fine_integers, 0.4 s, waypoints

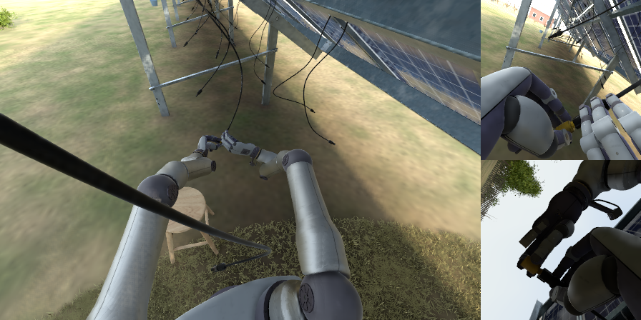R 736 -239 842, 94 26 23, -33 87 37, 10, tips 16 42 136, 24 68 139, 6 68 139, -13 63 135. L 742 -204 807, 24 -86 -44, -97 -21 -12, 10, tips 14 -38 136, 24 -64 138, 5 -65 138, -11 -28 71. Camera 44 -30 1444, 63 -26 -73, -38 -93 0
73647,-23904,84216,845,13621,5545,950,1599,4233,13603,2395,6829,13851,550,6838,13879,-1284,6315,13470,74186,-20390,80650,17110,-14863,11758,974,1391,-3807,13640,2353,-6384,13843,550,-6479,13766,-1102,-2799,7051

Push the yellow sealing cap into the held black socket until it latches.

73624,-23360,83338,794,13779,5548,0,2302,8281,11323,2196,4033,12646,550,5263,13119,-1284,6100,13397,74470,-21093,82383,16945,-14911,11982,0,2263,-8089,11351,2153,-3882,12645,550,-4366,12563,-1101,-2807,7021
